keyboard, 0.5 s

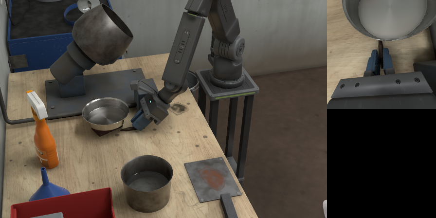R -90 911 1193, -70 70 -17, -24 0 97, 11. Camera 1835, 0 58 81, 100 1 0

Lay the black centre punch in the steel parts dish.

> d25 r11 s11 x11
